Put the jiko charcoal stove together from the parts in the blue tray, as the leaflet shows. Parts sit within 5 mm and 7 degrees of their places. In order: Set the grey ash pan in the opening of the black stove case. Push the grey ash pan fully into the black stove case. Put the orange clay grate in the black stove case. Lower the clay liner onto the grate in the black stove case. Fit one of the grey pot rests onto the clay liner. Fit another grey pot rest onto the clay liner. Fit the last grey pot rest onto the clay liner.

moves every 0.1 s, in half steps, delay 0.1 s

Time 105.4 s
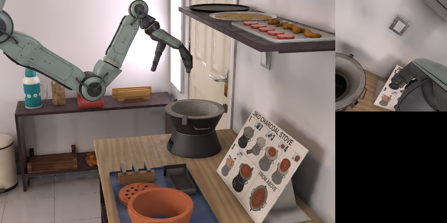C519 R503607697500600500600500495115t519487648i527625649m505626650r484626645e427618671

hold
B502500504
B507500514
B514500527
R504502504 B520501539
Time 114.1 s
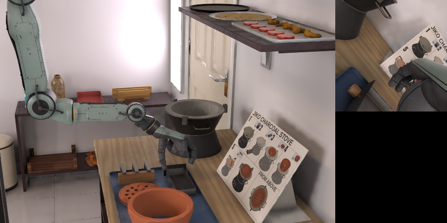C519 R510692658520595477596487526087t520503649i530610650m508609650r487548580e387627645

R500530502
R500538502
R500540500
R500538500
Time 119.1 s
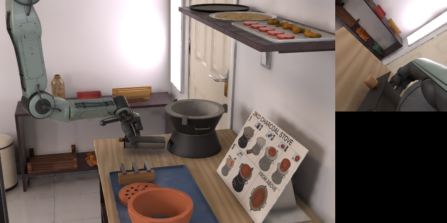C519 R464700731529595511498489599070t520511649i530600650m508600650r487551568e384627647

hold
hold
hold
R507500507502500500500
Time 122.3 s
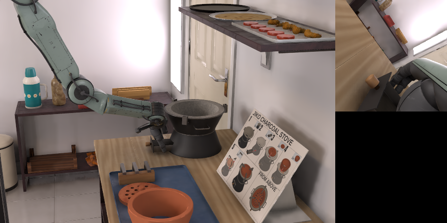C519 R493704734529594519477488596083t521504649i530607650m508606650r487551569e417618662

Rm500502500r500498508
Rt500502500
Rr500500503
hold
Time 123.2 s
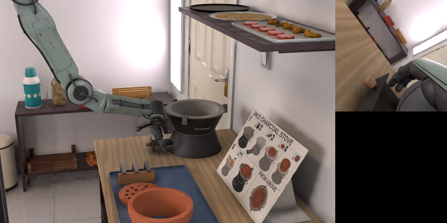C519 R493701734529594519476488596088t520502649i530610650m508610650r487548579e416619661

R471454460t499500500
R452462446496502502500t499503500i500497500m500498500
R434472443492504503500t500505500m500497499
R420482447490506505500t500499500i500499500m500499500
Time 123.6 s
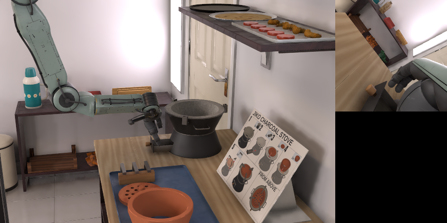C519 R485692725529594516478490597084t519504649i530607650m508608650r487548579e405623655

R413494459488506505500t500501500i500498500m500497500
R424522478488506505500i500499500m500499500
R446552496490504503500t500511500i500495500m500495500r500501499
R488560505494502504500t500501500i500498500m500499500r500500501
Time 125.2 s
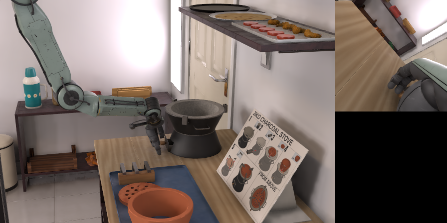C519 R489703722525597504484500599075t519509649i530603650m508604650r487548580e409622657

hold
R482488497
R467476491i500498500m500498500
R456464472t500504500i500496500m500496500
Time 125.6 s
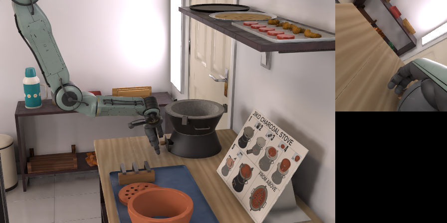C519 R486701721525597504484500599075t519509649i530603650m508603650r487548580e407623656

R456454452502500500500t500505500i500495500m500495500
R474452428506506500500t500508500i500495500m500495500
R497456411510516503500t500504500i500494500m500494500
R508464402512524501500t500506500i500492500
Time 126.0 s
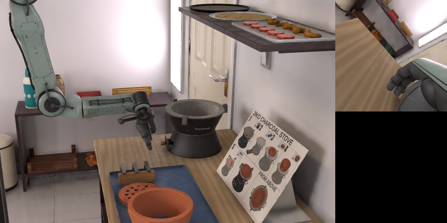C519 R479691709526596506487497599063t520515649i530598650m508598650r487548580e394626649

R512468401514528499500t500507500m500494500
R512472403514530497500t500510500i500493500m500493500
R510474404512532495500t500510500m500491500
R508476406508534495500t500504500i500495500m500495500
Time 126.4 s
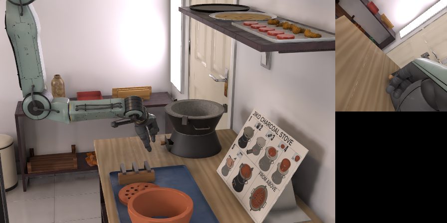C519 R482684688529595512508486599046t520524649i530589650m508589650r487548580e384627645

R506480406506536496500t500504500i500495500m500495500
R505482408504538500500t500507498i500496499m500497499r500500499
R503484408504538502500t500501499i500499500m500499500r500500499
R499484408504536506500t499500500i501500500m501500500r500499500
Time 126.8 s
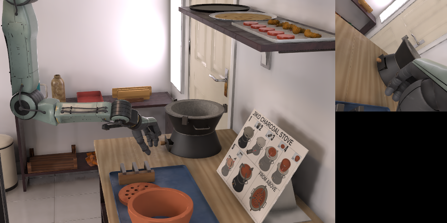C519 R483680667533594509534480592033t520531648i530583649m508583649r487548580e374627645

R496488405505534512500m500500501r500500501
R494492405509532515500
R492496405511530517500
R486506403515528517500
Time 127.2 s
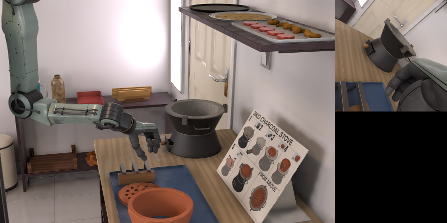C519 R481677647526596507557478579035t519529649i531584650m508583650r487548580e373627647

R480516404517526515500
R477534416515520511500
R477548432509512507500
R485548459504506504500
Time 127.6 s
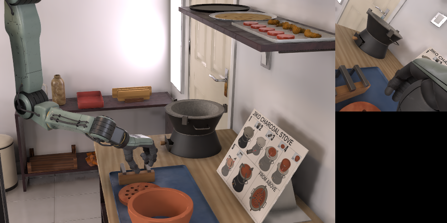C519 R477681630519597515570476567035t519529649i531584650m508583650r487548580e378627646

R493538481
R498522496
hold
hold
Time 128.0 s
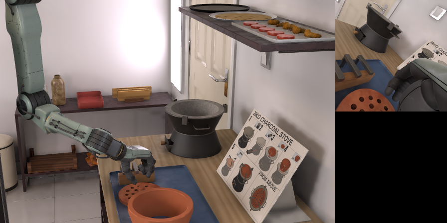C519 R475689624518597516572476564035t519529649i531584650m508583650r487548580e380627644

hold
R500516500
R502534500500502500500
R502542500
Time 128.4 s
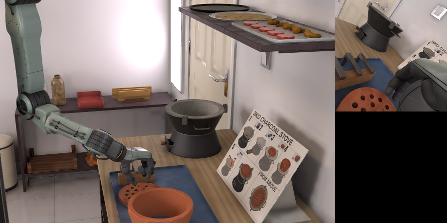C519 R475691624518597516572476565035t519529649i531584650m508583650r487548580e380627644

R500542500
R500538500
R500530500
R502516500
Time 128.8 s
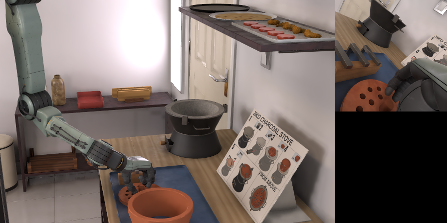C519 R475701624518597516573476564035t519529649i531584650m508583650r487548580e382627643

Rt500502500i499499500m500498500
R500508502t500504500i499496500m500494499
Ri500496500
Rt500503500i500496500m500495500
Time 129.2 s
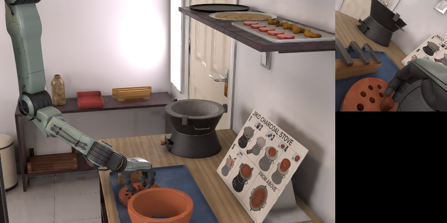C519 R475701624518597515573476564028t520533648i530581650m508580650r487548580e382627642

Rt500502500i500496500m500496500
Rt500502500i500496500m500496500
Ri500496500m500495500
Rt500502501i500495500m500495500
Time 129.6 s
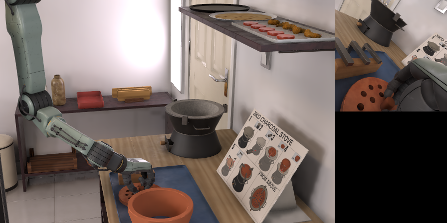C519 R475701624518597515573476564020t520537648i531577650m508575650r487548580e382627642

Ri500501500m500501500
Rt499502501i500501500
Rt499504500
Rt501511497i499492499m500492498r500500498
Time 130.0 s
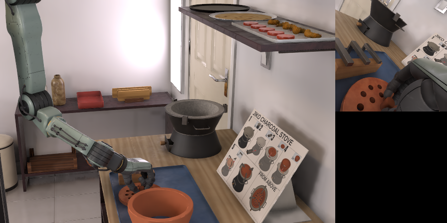C519 R475701624518597516573476564017t520539649i531577650m508575650r487548580e382627642

Rt502523491i498486496m500485495r500500496
Rt504533485i497481493m499481491
R500500502r500500496
R500486502t504533486i497482494m499483492r500500497
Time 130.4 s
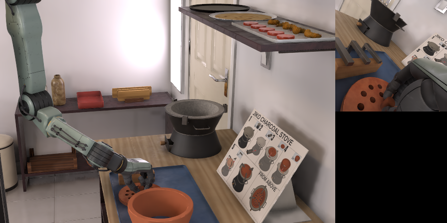C519 R476702624518597516573476564011t520542648i531573650m508572649r487548577e382627642

R500468502r500500497
R500446500r500500497
R500432500
R500442500t504534485r500501497
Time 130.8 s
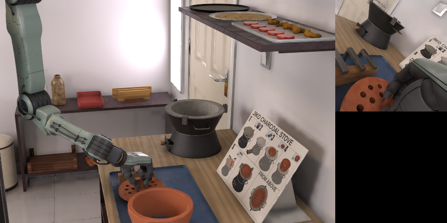C519 R475693624518597516573476564011t520541648i531573650m508571649r487549573e380627644

R500462500
R500482500r500501497
R500492498
Rr500501498
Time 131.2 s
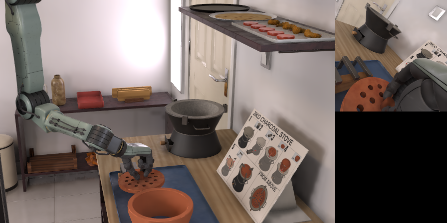C519 R475687625518597516573476564011t520541648i531573650m508571649r487550569e379627645

hold
R500494502
R502478506i497483493r500501499
R505458512
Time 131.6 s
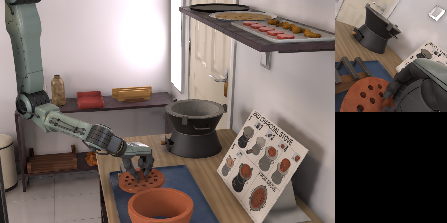C519 R476686625518597516573476564011t520541648i531573650m508571649r487551568e379627645

R514436527
R522422546
R529420563500504500500
R532424573500508500500
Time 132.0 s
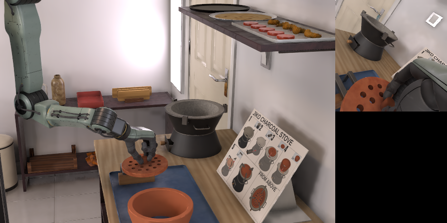C519 R479672632518597515573477564011t520541648i531572650m508571649r487551567e378627646

R536430579502512500500
R538436579502514500500
R540440581502514500500
R541442586502516498500
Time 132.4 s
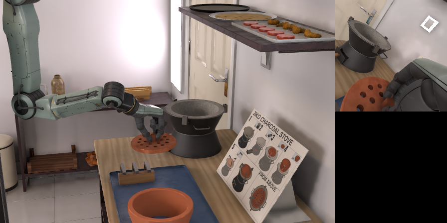C519 R487657650518598513579478557011t520541648i531572650m508571649r487551567e376627646

R541444588502516498500
R541448588500516500500
R543450588500516500500
R543454590502516500500
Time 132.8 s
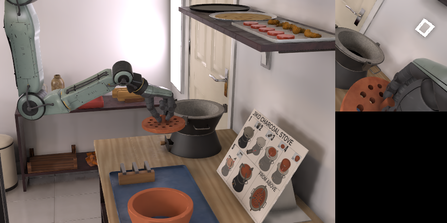C519 R497646669519598510586479546011t520541648i531572650m508571649r487551567e380627644

R543458592502516500500
R543460594502516500500
R545464594502518500500
R544470596502518500500
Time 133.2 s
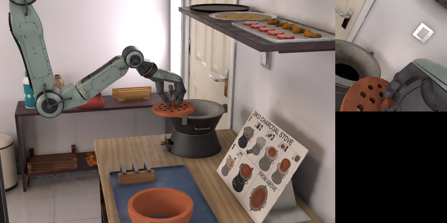C519 R506638690519598508591479535011t520541648i531572650m508571649r487551567e393626647

R544476596502516498500t505534485m498485493
R546482596500514498500
R546494596500514500500
R544504596502514500500
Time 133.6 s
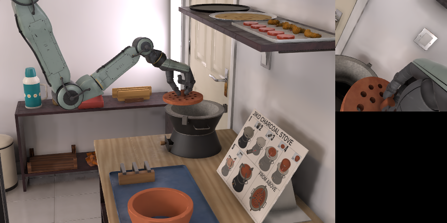C519 R517634711520598506595479523010t520542648i531573650m506569649r487551567e407622658

R543520594502514500500
R543534590502512500500
R538548577500508500500i497482493m501488494
R531556563500504498500
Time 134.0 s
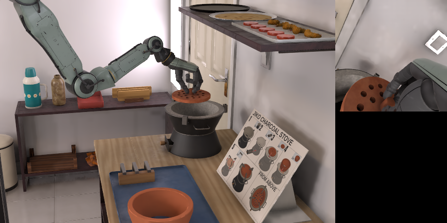C519 R526640732519598505597481513010t520542648i531573650m506569649r487551567e418616671

R521550542
R510534521
R504516506
hold
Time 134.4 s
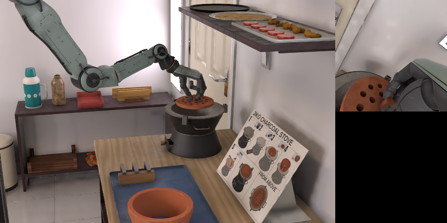C519 R530650741520598504597480512010t520542648i531573650m508569649r487551567e423612677

hold
hold
hold
hold
R500496498
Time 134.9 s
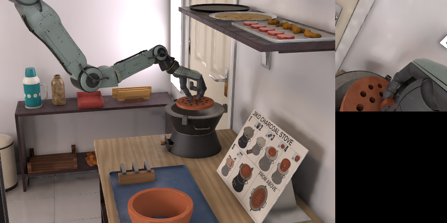C519 R530650740520598504597480512010t520542648i531573650m508569649r487551567e422612677

hold
hold
R498496498
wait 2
R500512500
R500532500500500502500
R498556498
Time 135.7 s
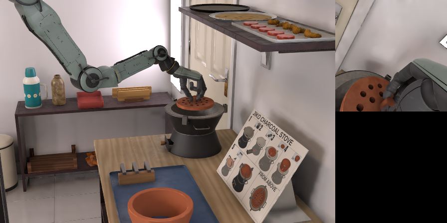C519 R530651740520598504597480512010t520542648i531573650m508569649r487551567e422612677

R498570498500500502500
R498572498
R500560500
R498544500
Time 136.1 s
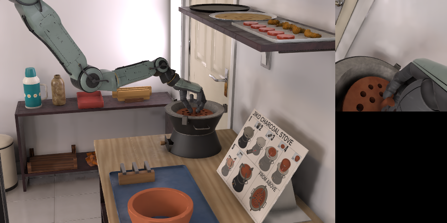C519 R530666740518598504598482512010t520542648i531573650m508569649r487551567e423612677

R496530500
R498520500
R498518500t502526489i497486495m500491496
Rt501509498i499495499m500497499
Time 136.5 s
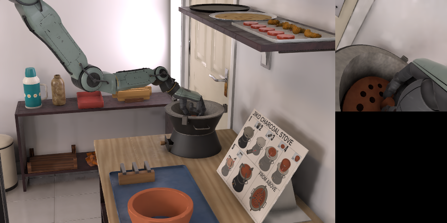C519 R530675740518598504597482513010t521542648i531573650m508569649r487551567e423611677

R500500498t500499500i500501500m500501500
hold
Ri500501500
Rt500500499m500501500
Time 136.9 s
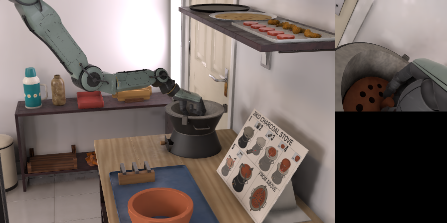C519 R530676740518598504597481512013t521540649i532574650m507570649r487551567e424611678

R498500500t500498500i500502500m500503500
Rt499493500i499507499m500509500r500499504
Rt499490500i499511499m500514500r500497507
Ri499509500r500497508
Ri500503500m501505500r500499507
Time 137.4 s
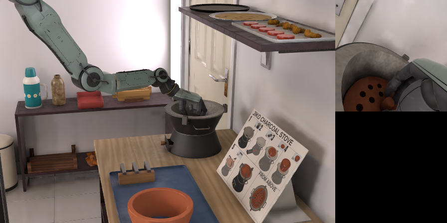C519 R530676740518598504597481512028t520533648i531582650m508579649r487550571e423611678

Ri500498500r500500505
Ri500498500r500500504
Rt500499501
Rm500499501
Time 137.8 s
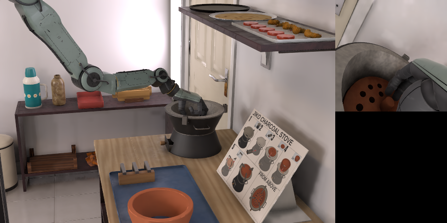C519 R530676740518598504597481512036t520529648i531584650m508584649r487548579e423611678

hold
hold
R500480500
R500456498
R501432490502504498500
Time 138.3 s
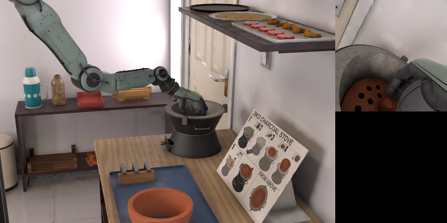C519 R530673740518598504597481512036t519528649i531584650m508583650r487548580e423611677

R500418478502508494500m500501499
R496420452505514490500
R492432423507518489500m500501500
R490446405509522487500
